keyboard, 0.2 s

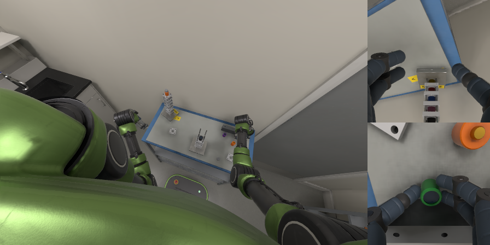R 428 875 359, 0 100 0, -97 0 26, 19, tips 0 -18 145, 12 17 146, -12 20 146. L -284 727 411, 24 95 19, -64 0 77, 58, tips 0 38 145, 12 -37 146, -12 -37 147. Base. Camera 910, 0 87 49, 100 0 0

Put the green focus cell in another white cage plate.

R> d2 r15 s10 q6 x15
